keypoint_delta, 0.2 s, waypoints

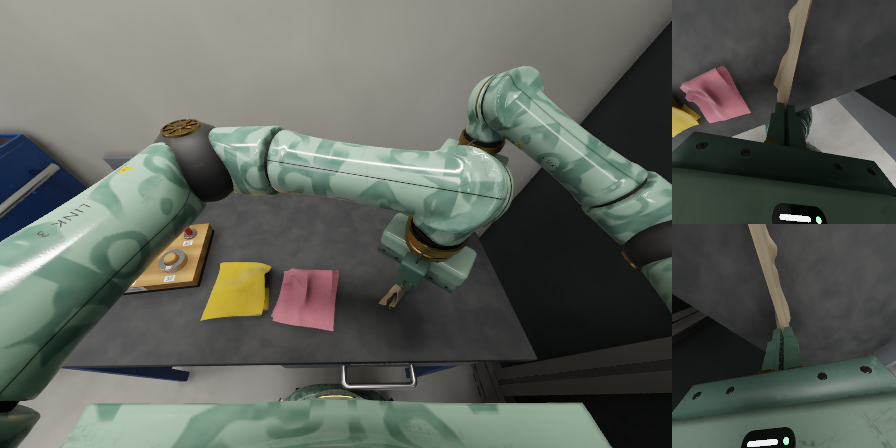R 251 360 352, 0 100 -1, -81 0 59, 2. L 119 360 160, -1 100 0, 80 1 -60, 3. Base. Head 0 52. Camera 1343, 0 79 62, 100 0 0

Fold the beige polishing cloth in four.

R489501506498499507503499498 L513500493500501504505501495
